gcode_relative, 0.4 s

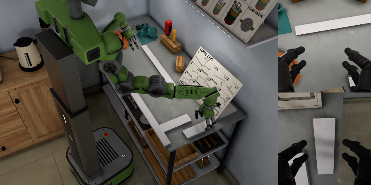R 493 -540 63, 0 0 -100, -18 -98 0, 79, tips 18 -47 147, 18 48 146, -18 50 147, -18 -48 146. L 549 251 161, 34 -15 -93, -42 -91 0, 90, tips 18 53 147, 18 -53 146, -18 -53 146, -18 52 147. Base. Camera -458 -1146 1463, 41 55 -73, 79 -61 -1

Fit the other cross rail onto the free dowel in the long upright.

T1 G91 G1 X0.8 Y-0.2 Z-38.2 A0.0 B0.0 C0.0 S65.1
T1 M100 (thumb) 0.0 7.8 0.1
T1 M100 (index) 0.0 -12.8 0.0
T1 M100 (middle) 0.0 -15.7 -1.1
T1 M100 (ring) 0.0 12.9 0.0
T2 G91 G1 X0.0 Y0.0 Z0.0 A0.0 B0.0 C0.0 S89.9
